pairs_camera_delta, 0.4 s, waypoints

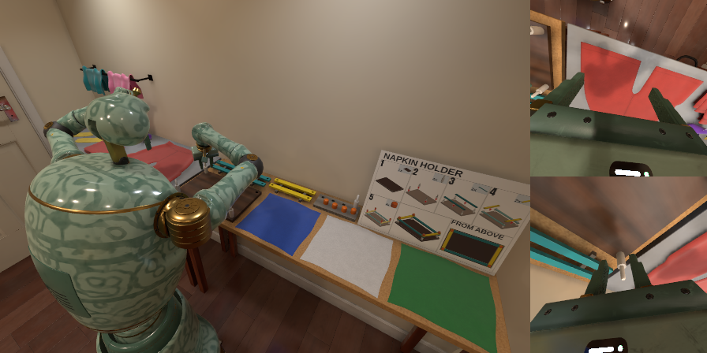R -281 -53 1145, -12 62 78, -92 23 -33, 36. L -573 -147 1091, 0 82 57, -89 -26 39, 110. Base. Camera 687, 0 -82 -57

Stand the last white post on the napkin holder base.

R: position x=+121 y=+18 z=-77 rotation rx=+3.5 ry=+17.1 rz=+12.0 | L: position x=+0 y=+0 z=-1 rotation rx=+0.1 ry=+0.0 rz=+0.0 | base forward=+0 left=+0 turn_left=+0.0
